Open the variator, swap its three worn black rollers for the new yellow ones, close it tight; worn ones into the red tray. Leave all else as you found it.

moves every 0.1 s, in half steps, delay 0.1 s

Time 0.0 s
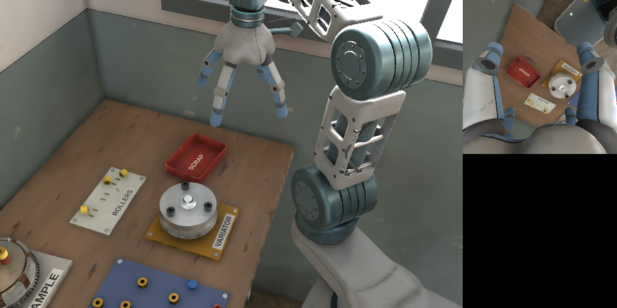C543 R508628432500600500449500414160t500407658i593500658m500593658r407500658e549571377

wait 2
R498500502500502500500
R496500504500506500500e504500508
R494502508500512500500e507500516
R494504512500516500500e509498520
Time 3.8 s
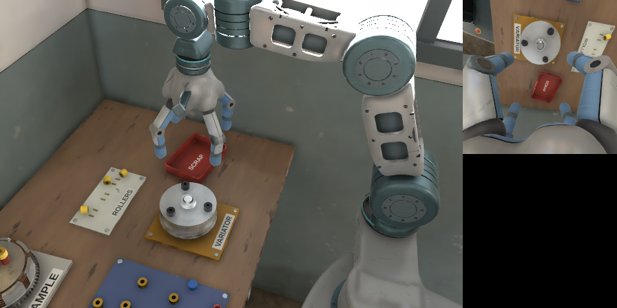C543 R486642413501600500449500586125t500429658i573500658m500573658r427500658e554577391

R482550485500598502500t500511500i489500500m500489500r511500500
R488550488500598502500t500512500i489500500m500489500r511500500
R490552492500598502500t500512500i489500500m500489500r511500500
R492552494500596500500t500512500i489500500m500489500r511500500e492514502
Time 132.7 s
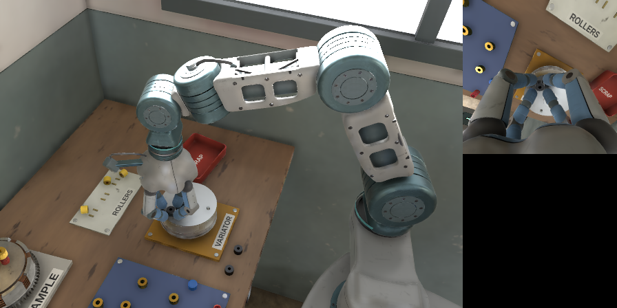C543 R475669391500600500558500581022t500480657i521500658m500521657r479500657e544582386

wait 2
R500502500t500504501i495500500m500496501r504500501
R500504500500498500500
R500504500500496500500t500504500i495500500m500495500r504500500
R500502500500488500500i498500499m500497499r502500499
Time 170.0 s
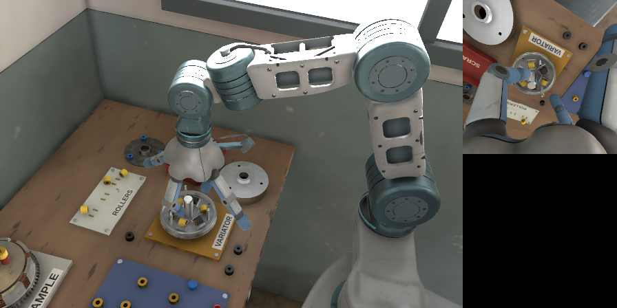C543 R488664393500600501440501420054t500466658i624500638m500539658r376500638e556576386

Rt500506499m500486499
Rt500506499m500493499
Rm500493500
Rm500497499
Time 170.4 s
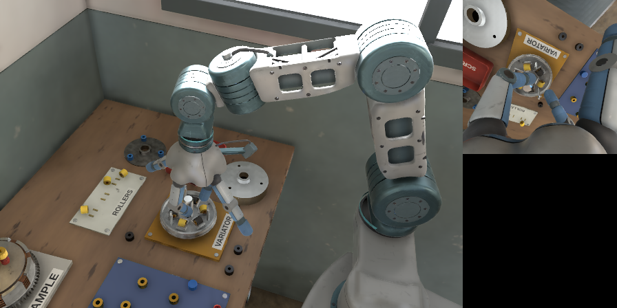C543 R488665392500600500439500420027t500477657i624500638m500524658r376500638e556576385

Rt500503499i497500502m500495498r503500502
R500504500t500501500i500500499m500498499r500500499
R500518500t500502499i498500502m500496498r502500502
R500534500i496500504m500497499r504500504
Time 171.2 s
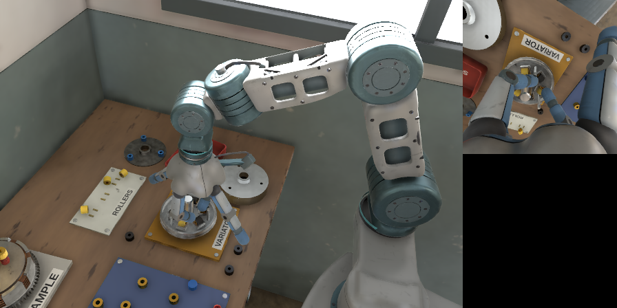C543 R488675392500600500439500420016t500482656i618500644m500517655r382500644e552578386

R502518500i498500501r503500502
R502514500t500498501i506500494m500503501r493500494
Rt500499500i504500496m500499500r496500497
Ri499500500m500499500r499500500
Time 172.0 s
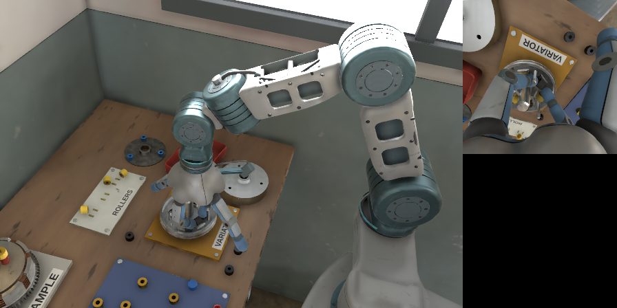C543 R488678392500600500439500420016t500481656i617500643m500516655r384500645e551578386

Ri495500504r503500502
Rr501500501
Rr502500501
Rr502500501
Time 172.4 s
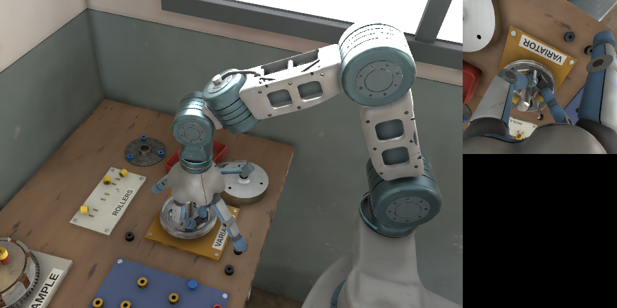C543 R488678392500600500439500420016t500481656i613500647m500516655r386500647e551578386

Rr501500500
Rr501500501
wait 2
Rt500501500i499500500m500499500
R500500502t500502500i497500502m500498499
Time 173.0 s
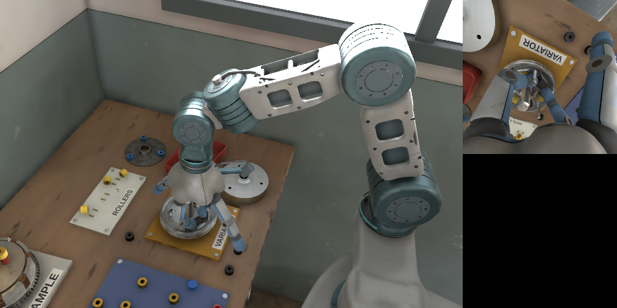C543 R488678392500600500439500420016t500481656i613500648m500516655r388500648e551578386

Ri496500503m500497499r502500501
Rt500502500i493500504
Ri495500503m500499500r503500502
Ri498500501m500499500r504500502
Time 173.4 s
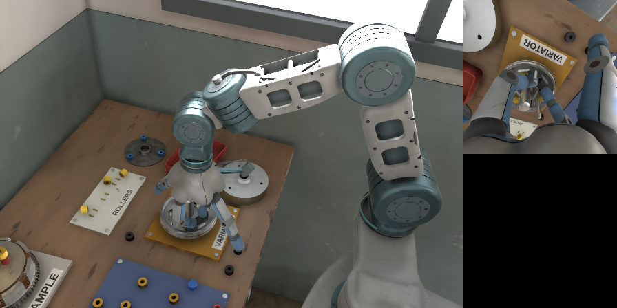C543 R488678392500600500439500420012t500483656i607500651m500514655r390500649e551578386

Rt500502499i499500501m500498499
R500496500
R500492500i498500501r503500501
R500486502t500501500i500500499m500499500r502500501
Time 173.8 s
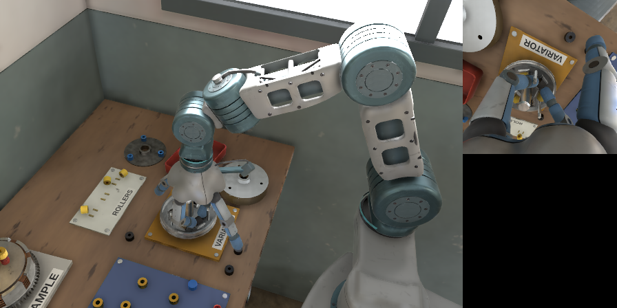C543 R488678392500600500439500420012t500483656i606500652m500514655r394500651e552578386

R500482502i502500498m500500501r499500499
R500472500i504500497r496500498
R500462500i505500497m500499500r495500497
R498448504500502500500m500498499r496500498
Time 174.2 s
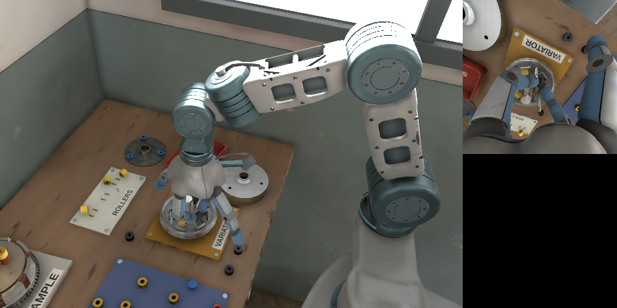C543 R488673393500600500439500420013t500484656i607500650m500515656r393500650e553577386

R498442514500506500500m500497499r497500498
R497456540500512500500i502500499
R494480566500516498500m500498499
R491502590500522498500
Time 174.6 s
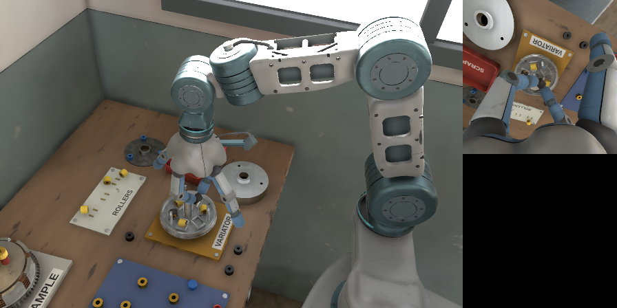C543 R488663398500600500435500424012t500484656i611500648m500514656r389500648e556576387

R491518600500524500500
R491526604500524500500m500498499e473526539
R491532602502524500500t500502500i499500501m500497499r501500501
R491538600502526500500t500502499i497500502m500496498r502500502
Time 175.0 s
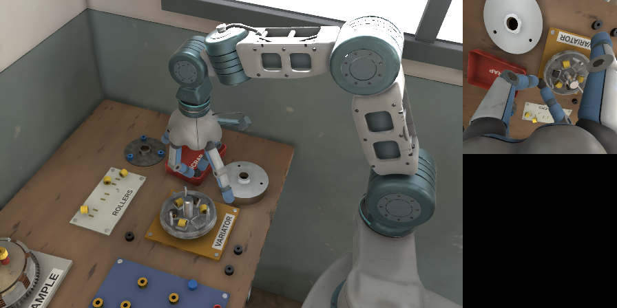C543 R486667419501600499423500436012t500483656i611500648m500514656r389500648e551579393

R491542596502526502500t500503499i496500503m500495498r504500503
R491546586502522502500i496500503r505500503
R494546570502518502500t500503499i496500502
R495548540502512500500i498500501r504500502
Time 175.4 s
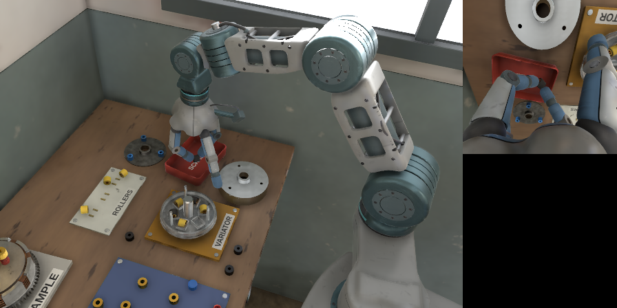C543 R484676438500600500413500450011t500484656i608500651m500514656r393500651e544585403

R500548514r503500502
R500538500i497500501
R500526498r502500501
R500512500m500495498
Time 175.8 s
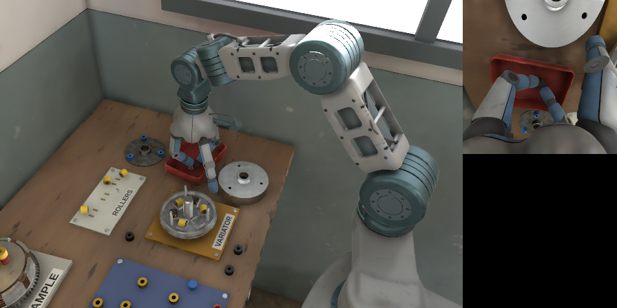C543 R484684441500600500412500453011t500484657i604500652m500514656r396500653e540589407

hold
hold
Rm500496498
Rt500501500m500499500
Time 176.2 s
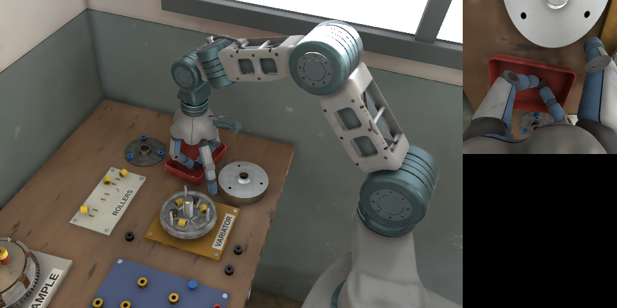C543 R484685441500600500412500453010t500484657i603500653m500513656r398500653e540590407

Rt500499500m500501500
Rt500497500m500503500
Rm500503500
hold
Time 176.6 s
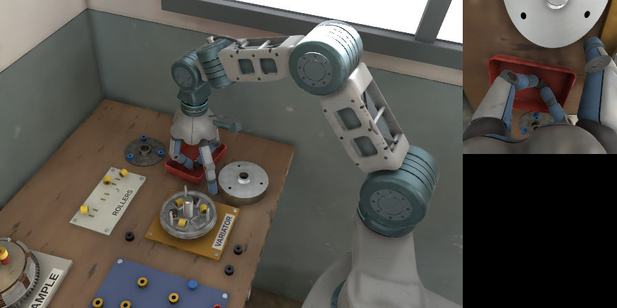C543 R484685441500600500412500453015t500482657i603500653m500516656r398500653e540590407

R500498500t500499500i506500497m500503500r494500497
R500482500t500499501i512500493m500503501r487500492
R496464498t500498501i513500491m500503501r486500491
R480448487500502500500i513500490m500503501r486500490
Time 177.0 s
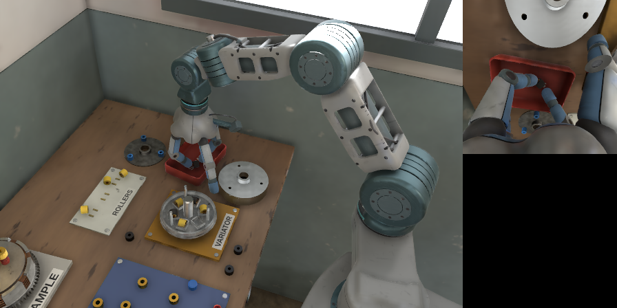C543 R484683441500600500412500453019t500480657i610500649m500518656r390500649e540589407

R463442475i511500491r489500491
R439448460i506500495
R426460452i503500498e457508483
R416474445i502500499r498500498e447516482
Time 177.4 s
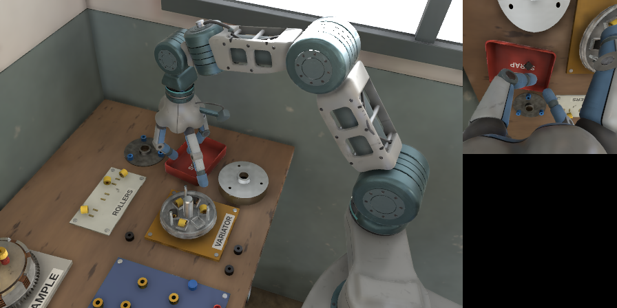C543 R475672435500600500411500454022t500479658i621500640m500521657r378500640e538587404

R412484441500502500500
R412490441i502500498r499500499
R412496441
R412500443
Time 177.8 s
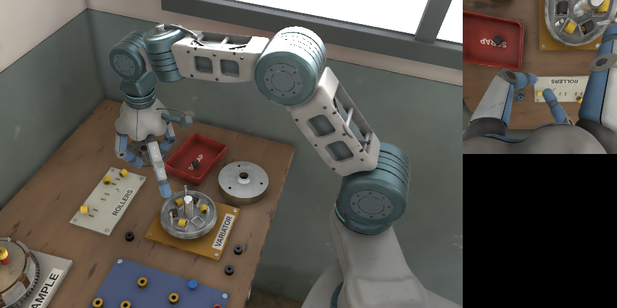C543 R455669422501600500411501455023t500479658i624500639m500521657r376500638e522591399

R412506443
R412512441500502502500
R416518443
R422526447
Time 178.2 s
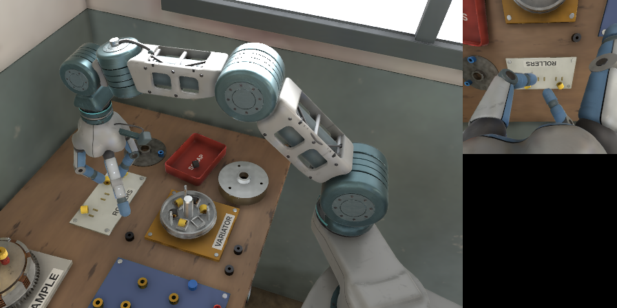C543 R436671410500600500410500456023t500479658i624500638m500521657r376500638e506597393

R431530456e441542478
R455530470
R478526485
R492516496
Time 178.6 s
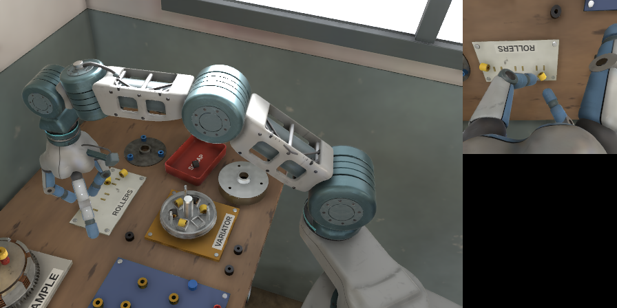C543 R426677403500600500410500456023t500479658i624500638m500521657r376500638e497604390

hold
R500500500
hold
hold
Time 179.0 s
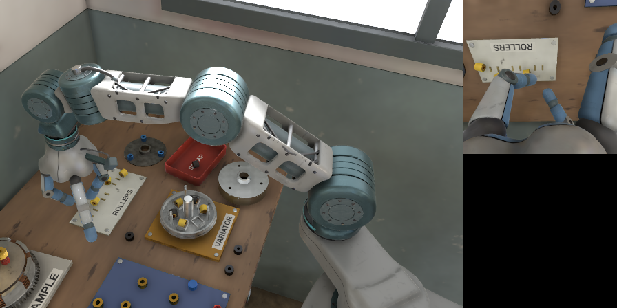C543 R426678403500600500410500456023t500479658i624500638m500521657r376500638e496604390

hold
R502482504500478500500t500501500
R504464512500450500500t500504498i499500501m500496498r503500503
R511452530500422500500t500501500i500500499m500501500r500500499
R518456551500404498500m500500501
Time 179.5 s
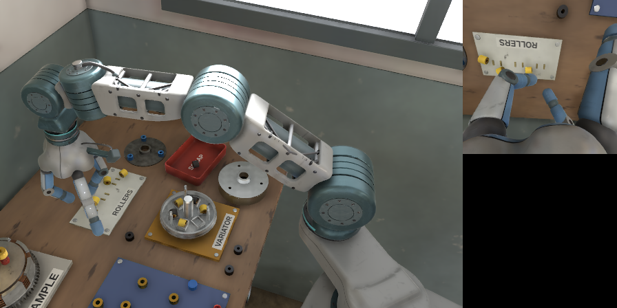C543 R426673404500600500423500436019t500481657i623500639m500519656r377500639e498602391

R524472567500394498500i501500499m500501501e513504530
R524496573500392500500e515516539
R524524569500392500500
R520542557500396500500
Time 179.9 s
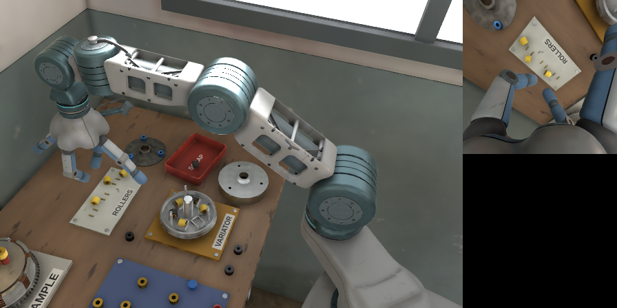C543 R431669418500600500488500401021t500480658i624500638m500520657r376500638e501604398

R511546532500416500500
R506538514500442500500
R502522504502470500500
hold
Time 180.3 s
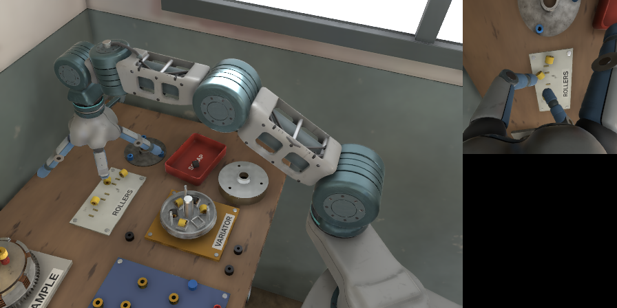C543 R433677424500600499541499409021t500480658i624500638m500520657r376500638e501607401

R500500500500498500500
hold
hold
hold
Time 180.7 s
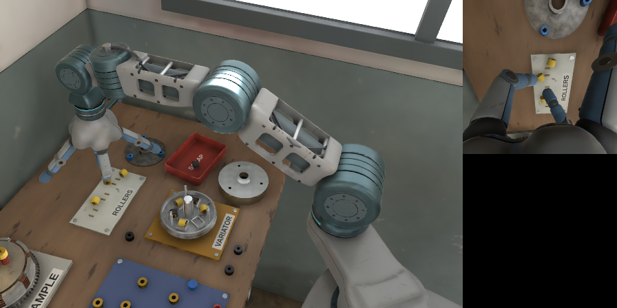C543 R433678424500600500543500410021t500480658i624500638m500520657r376500638e501607401

R500512498
R500524498
R500530500
R500526500
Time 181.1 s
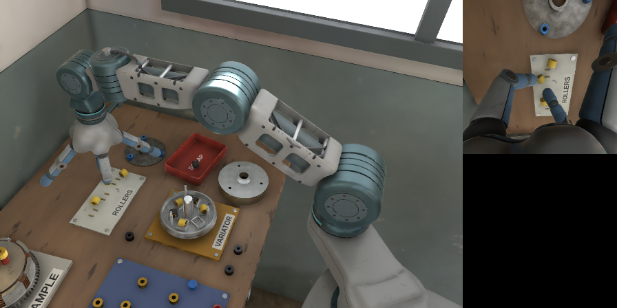C543 R433681424500600500543500410021t500480658i624500638m500520657r376500638e501608401

R502520500
R500516500
R500510500
R500504500
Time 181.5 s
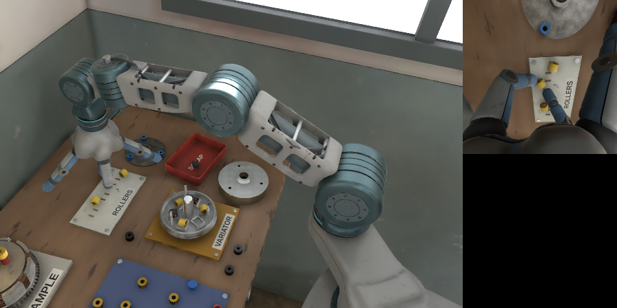C543 R433685424500600500543500410021t500480658i624500638m500520657r376500638e501609401

hold
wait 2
Rt500505500m500495500
R500500500
Rt500505500m500495500
